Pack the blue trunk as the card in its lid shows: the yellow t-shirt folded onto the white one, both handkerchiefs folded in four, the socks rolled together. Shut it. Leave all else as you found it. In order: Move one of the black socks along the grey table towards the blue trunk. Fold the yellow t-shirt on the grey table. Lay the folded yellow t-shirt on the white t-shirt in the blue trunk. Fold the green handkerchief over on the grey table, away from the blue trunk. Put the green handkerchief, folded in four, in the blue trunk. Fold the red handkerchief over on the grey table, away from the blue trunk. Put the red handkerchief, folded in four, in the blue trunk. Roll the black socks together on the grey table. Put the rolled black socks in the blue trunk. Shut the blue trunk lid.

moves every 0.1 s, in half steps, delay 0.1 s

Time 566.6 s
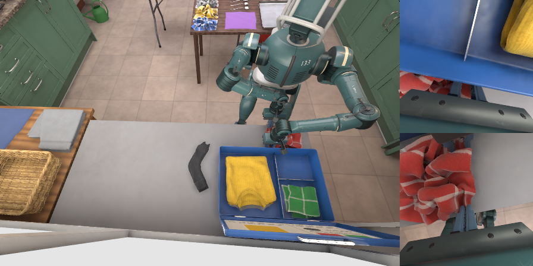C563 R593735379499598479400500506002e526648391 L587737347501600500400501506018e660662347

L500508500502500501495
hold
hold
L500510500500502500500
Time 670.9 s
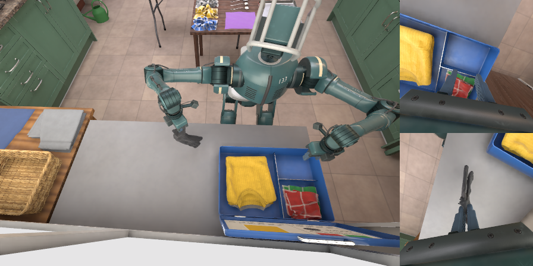C563 R471675346500600501557501418006e441653406 L614694315500600500600500503042e679658349

hold
hold
hold
hold
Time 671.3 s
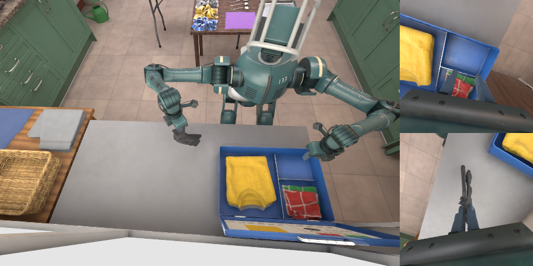C563 R471675346499600501558501418006e441653407 L614694315500600501600500503042e678658349

hold
hold
hold
hold
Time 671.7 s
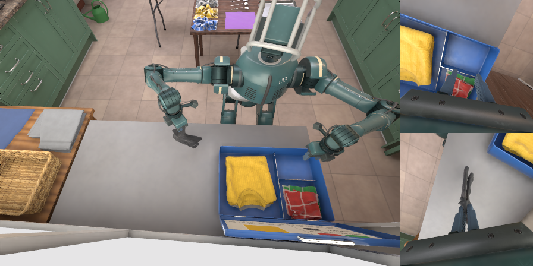C563 R471675346499600501557501418006e441653406 L614694315500600500600500502042e678658349

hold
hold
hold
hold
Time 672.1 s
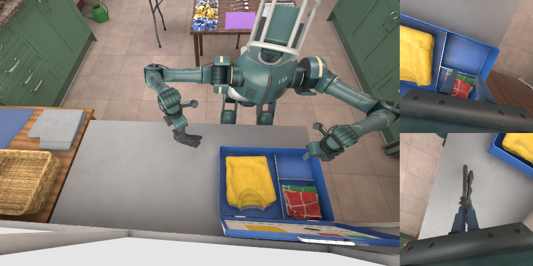C563 R471675346499600501557501418006e441653406 L614694315500600500600500502042e678658349

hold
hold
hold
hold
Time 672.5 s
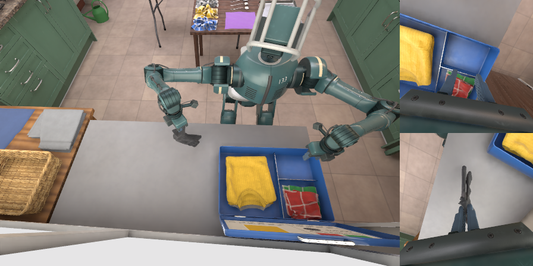C563 R471675346499600501557501418006e441653406 L614694315500600500600500502042e678658349

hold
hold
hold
R479506494500502500500
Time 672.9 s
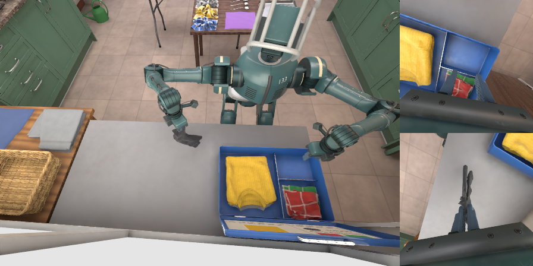C563 R471675346499600501557501418006e441653406 L614694315500600500600500502042e678658349

R459510488500504500500
R447514484502506501500
R447512484502506501500
R449512483500506500500
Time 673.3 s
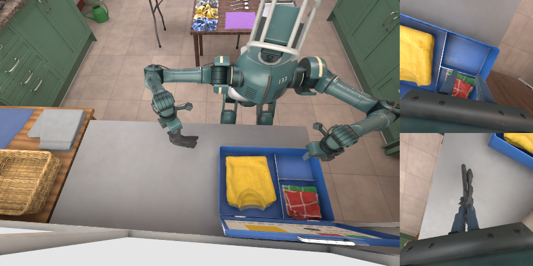C563 R464677344499600501555501417006e441655407 L614694315500600500600500502042e678658349

R449512483500506500500
R447512484499506502500
R447512484499506502500
R449512483500506500500
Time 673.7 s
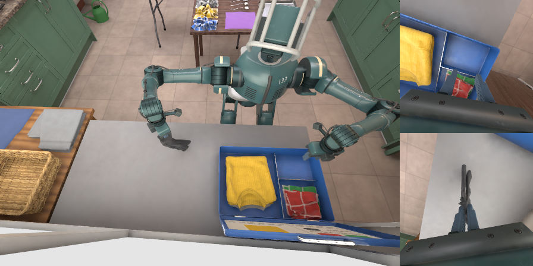C563 R452680340499600501551501414006e441656407 L614694314500600500600500502042e679658349

R455512483500506500500
R476518479
R500524474499502502500
R514526473
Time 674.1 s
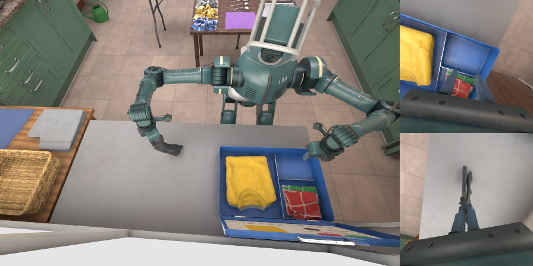C563 R445682337500600501548501412006e441656406 L614694315500600500600500502042e679658349

R517526472e505488481
R515526471e505488484
R515526471
R517528468
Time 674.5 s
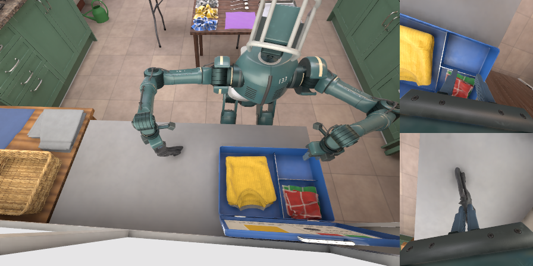C563 R448689330500600501547501412006e442654401 L614694314500600500600500503042e679658349

R520530465
R522530462
R521532460
R521532460
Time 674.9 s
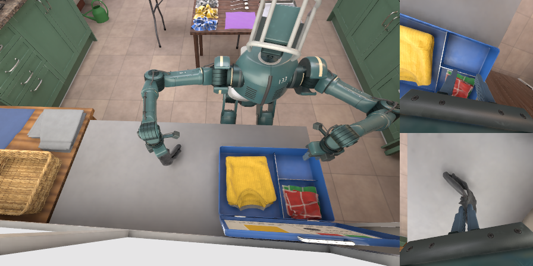C563 R452694324500600501547501412006e443653396 L614694315500600500600500502042e679658349

R519532462
R520530465
R517530468
R516530469
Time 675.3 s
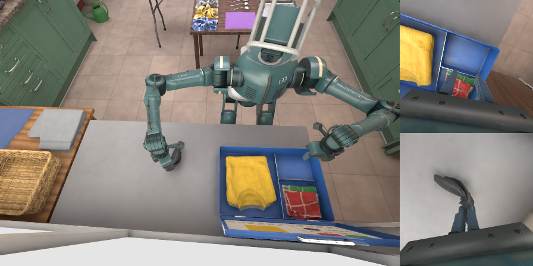C563 R457702315500600501547501412006e446653388 L614694315500600500600500502042e678658349

R516530469
R517528468e516494469
R517528468
R517528468
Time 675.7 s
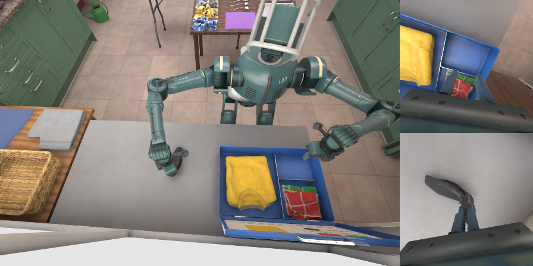C563 R460707309500600501547501412006e449653383 L614694315500600500600500502042e678658349

R516530469
R519532466
R519534462
R519536462
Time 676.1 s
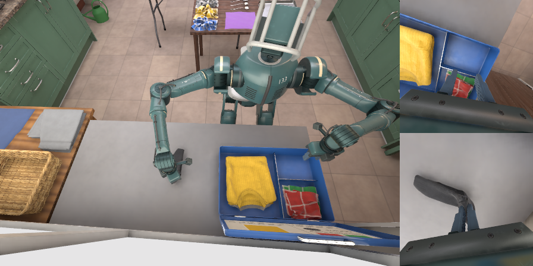C563 R464713302500600501547501412006e452653376 L614694315500600500600500502042e678658349

R519536462
R521536463
R522534462
R519532462
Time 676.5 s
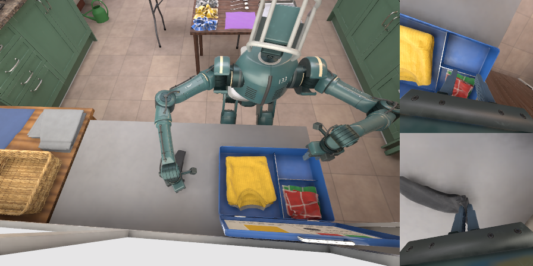C563 R468721294500600501547501412006e458656368 L614694315500600500600500502042e678658349

R519530462
R518530464
R519526466
R512516479
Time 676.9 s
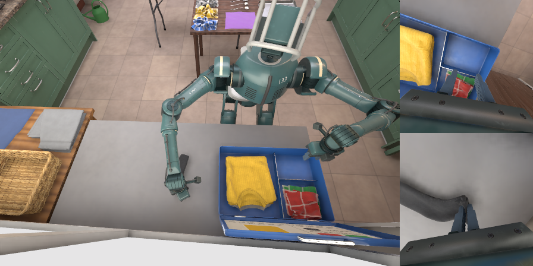C563 R472727286500600501547501412006e465661360 L614694315500600500600500502042e678658349

hold
R500500500499500502500
hold
hold
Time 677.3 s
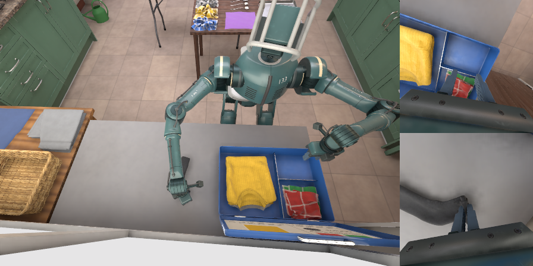C563 R474730284500600501547501412006e468662357 L614694315500600500600500502042e678658349

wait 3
R498498499
hold
hold
R495492504489500494500e477486520
R494488511480498490500
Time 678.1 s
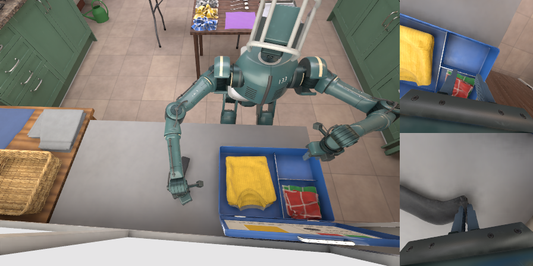C563 R474729284500600501547501412006e468662357 L614694315500600501600500502042e678658349

R491484515475498486500
R495484514474500485500
R492488514473500486500
R491494518471500485500
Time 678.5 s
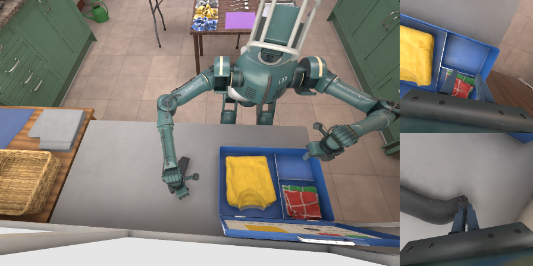C563 R472726286508598485547483413006e457660368 L614694314500600501600500502042e678658349

R490496520471500482500
R490498520471500482500
R491502518471498485500
R491508518471498485500
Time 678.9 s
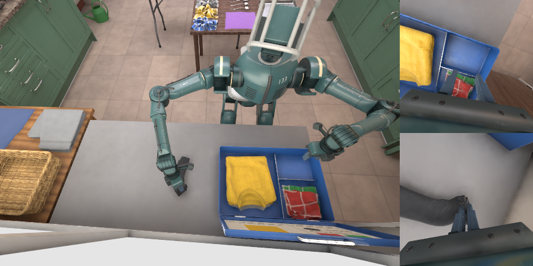C563 R470725290519591465543460419006e447663383 L614694315500600501600500502042e679658349

R490510520471500482500
R490510520471500482500
R491514518473500486500
R492516517476500489500
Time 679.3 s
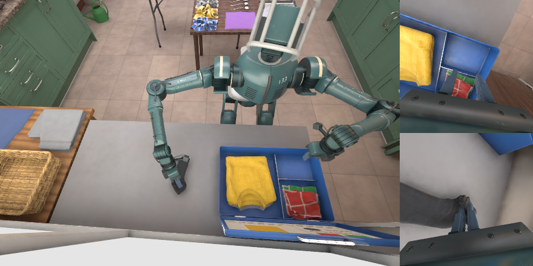C563 R468727294529579446537439430006e442667396 L614694315500600501600500502042e679658349

R493516515479500488500
R492514514481500488500
R495510509488500493500
R498504503
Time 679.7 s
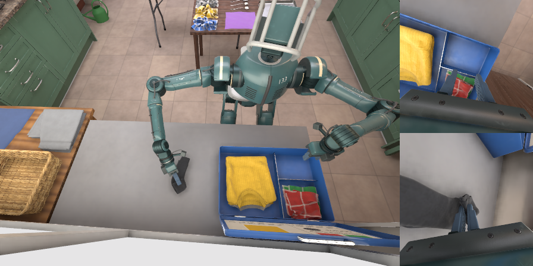C563 R466730297535567435531426441006e440670404 L614694315500600501600500503042e679658349

hold
hold
hold
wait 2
R500500500500500500503
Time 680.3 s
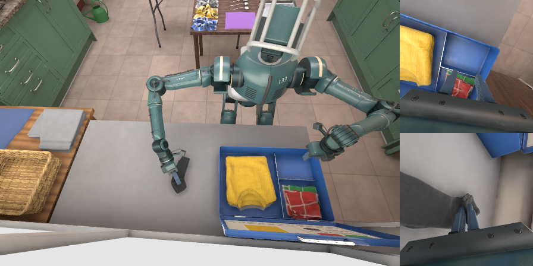C563 R466731297536565433531424443006e440670405 L614694315500600500600500502042e678658349

R499500502
R499502502500500500505
hold
R500502500500500500504
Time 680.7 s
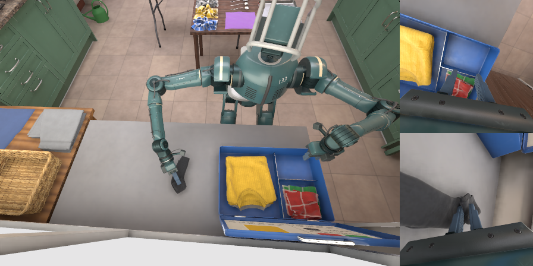C563 R466731298536565433531424443014e440670405 L614694315500600500600500502042e678658349

hold
R499500504
R494494511
R492488517
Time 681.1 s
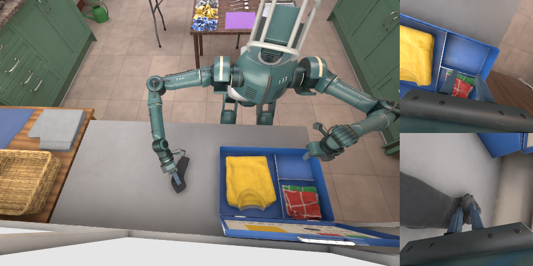C563 R466731298536565433531424443017e440670405 L614694314500600501600500502042e678658349

R491484518
R491484518
R489484517
R492482514503498502511
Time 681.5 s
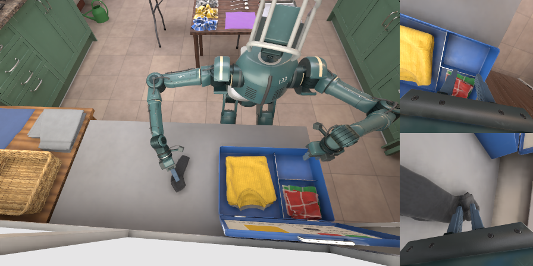C563 R464728302536565433531424443018e439670410 L614694315500600501600500502042e678658349

R498476506515498507500
R501470498526500512518
R502466494532502517500
R503470492532502517504
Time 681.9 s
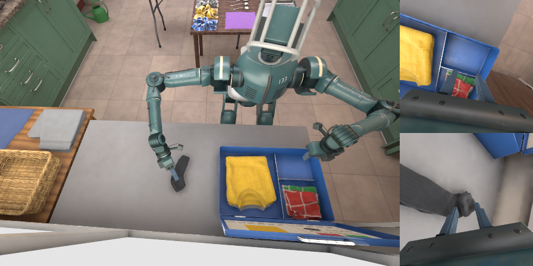C563 R463722303532575442536434434040e439669410 L614694314500600501600500503042e678658349

R504482488531500516500e513480441
R507496485531500516500
R508500483531500516500
R508502486531500516504
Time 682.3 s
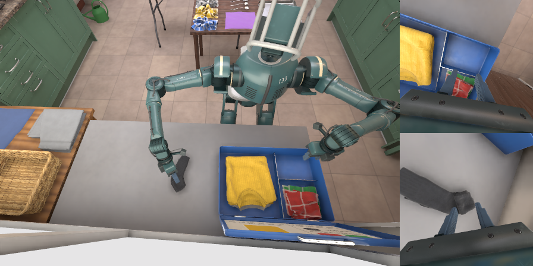C563 R465719300520591463543458420041e442664395 L614694315500600500600500502042e679658349

R508500486528500517500
R508500486528500517500
R509500485531500516500
R508500483531500516505
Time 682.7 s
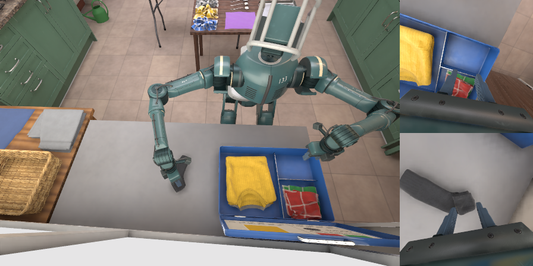C563 R466719298511598481547478414045e446662384 L614694315500600500600500502042e679658349

R508498486531500516500e547482430
R507498488525500514500e544484440
R503498492514500508500e527490465
R501500498
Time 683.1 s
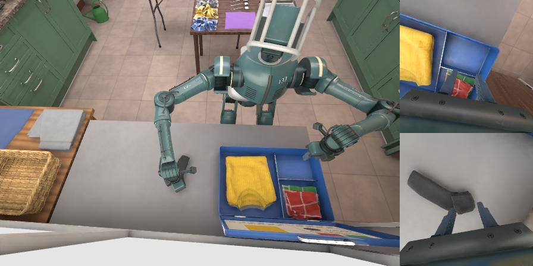C563 R468719295500600501548501412050e457659368 L614694314500600501600500503042e679658349

hold
R500500500500500500500
hold
hold
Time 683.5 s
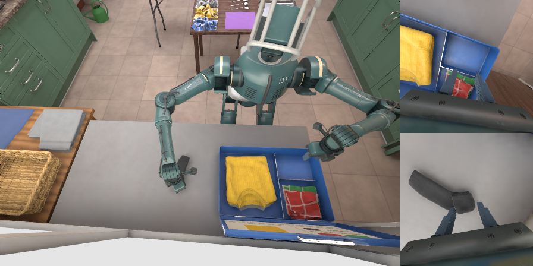C563 R467719295500600501548501412050e457658368 L614694314500600500600500502042e679658349

R500512497508496506495
R498524493517490511491
R497532490521488512500
R496530492520490510500
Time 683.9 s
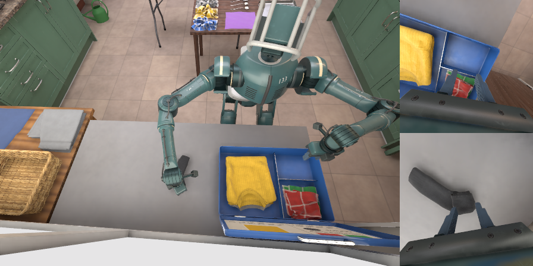C563 R467722294495599509551510415041e460659365 L614694314500600500600500503042e679658349

R498528496512492507500
R498528499
R499528502
R499528502
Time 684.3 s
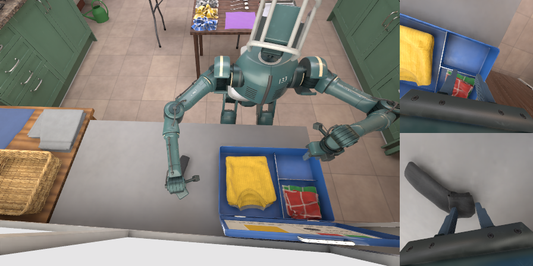C563 R467729293490598516554518418041e466663358 L614694315500600500600500502042e679658349

R499528502
R499526502
R498514499
R500506500
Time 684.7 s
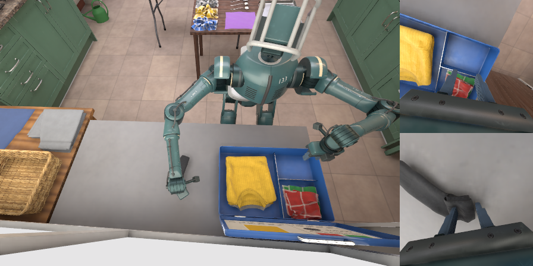C563 R466734293490598516554518418041e466665358 L614694315500600500600500502042e679658349

hold
hold
R499500502500500500494
R498500503500500500490
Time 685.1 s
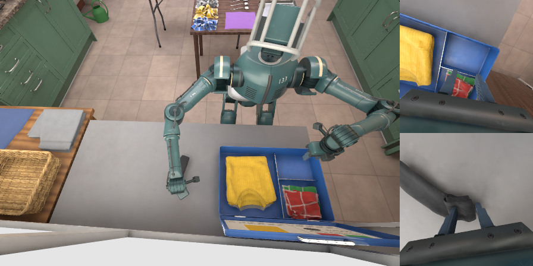C563 R466734293490598516554518418036e466665358 L614694315500600500600500502042e679658349

R496500505
R496500505500500500496
R498500503
R498500503500500500496
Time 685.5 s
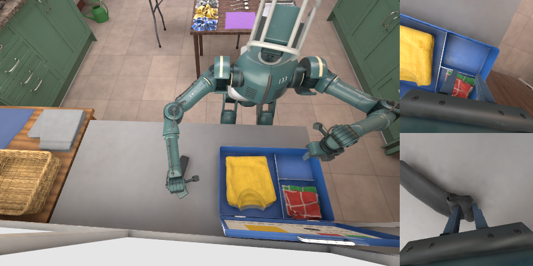C563 R466733294490598516554519418028e465665359 L614694315500600500600500502042e679658349

R496500505
R496500505500500500495
hold
R498500503500500500496
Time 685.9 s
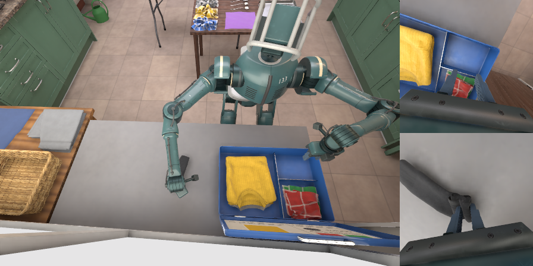C563 R465733295490598516554519418019e464665360 L614694315500600500600500502042e679658349

R496500505
R496500505
hold
hold
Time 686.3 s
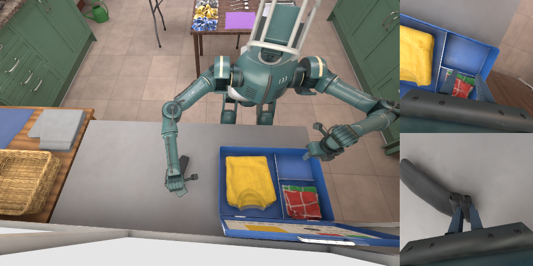C563 R465733296490598516554519418015e463665361 L614694315500600500600500502042e679658349

R500502500500500500493
hold
R499500502
hold
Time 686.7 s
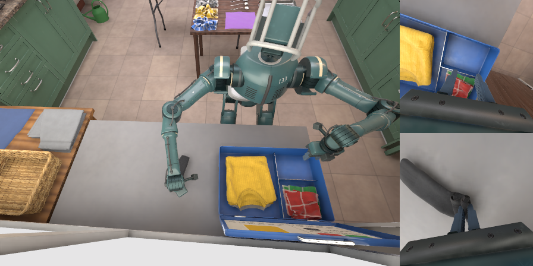C563 R465733296490598516554519418008e463665361 L614694315500600500600500502042e679658349

hold
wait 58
R499492504489506494500
R498484506479510488500e460484542
R495478506474512485500
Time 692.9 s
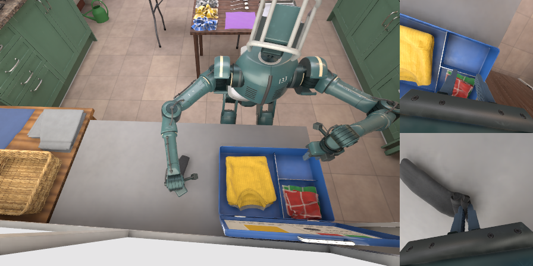C563 R465732296491599513553516417008e462664362 L614694314500600501600500503042e679658349

R498480506475512486500
R499484507477514487500
R498486509479518488500
R497488510479520491500
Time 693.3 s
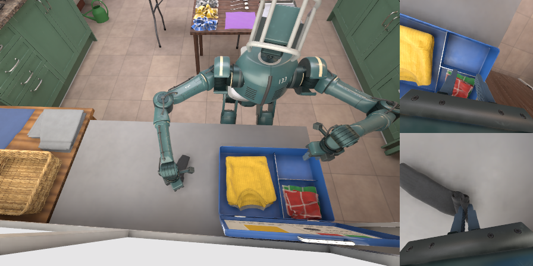C563 R464728298501600496546496411008e453662374 L614694314500600501600500503042e678658349

R497490510479518491500
R497490510479518491500
R497488510479520491500
R499492512478520493500
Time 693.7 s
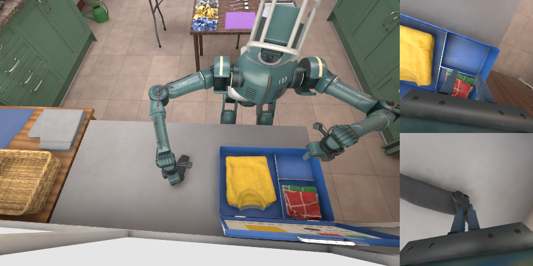C563 R463726300506598480533479408008e446663384 L614694314500600501600500502042e678658349

R499496512478520496500
R499500514478520496500
R499500514478520496500
R499500514478520496500
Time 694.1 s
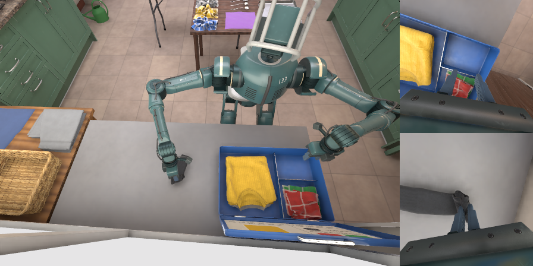C563 R463725302506593464518463409008e442665395 L614694314500600501600500502042e678658349

R500498513478520496500
R500502513480520497500
R500506513482518501500
R501508511482518501500
